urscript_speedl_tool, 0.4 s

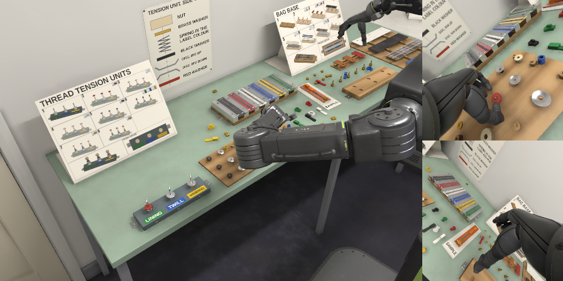R 492 642 1288, 0 100 0, -72 0 69, 81, tips 13 -10 103, 18 89 104, 3 90 105, -11 90 102, -24 88 86. L 158 908 1057, 12 99 6, 46 0 -89, 18, tips 14 -18 90, 14 -61 92, 5 -37 62, -8 -33 56, -18 -33 50. Base. Camera 933, -3 65 76, 100 4 0

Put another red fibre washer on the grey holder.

speedl(in_tool([0.000, 0.000, 0.000, 0.00, 0.00, 0.00]), a=5) # right
rq_move(0) # right
set_thumb([0.000, 0.000, 0.000]) # right
set_index([0.000, 0.000, 0.000]) # right
set_middle([0.000, 0.000, 0.000]) # right
set_ring([0.000, 0.000, 0.000]) # right
set_little([0.000, 0.000, 0.000]) # right
speedl(in_tool([-0.002, -0.002, 0.011, 0.00, 0.00, 0.00]), a=5) # left
rq_move(197) # left
set_thumb([0.000, 0.000, 0.000]) # left
set_index([0.000, 0.000, 0.000]) # left
set_middle([0.000, 0.000, 0.000]) # left
set_ring([0.000, 0.000, 0.000]) # left
set_little([0.000, 0.000, 0.000]) # left
set_base([0.000, 0.000, 0.000])
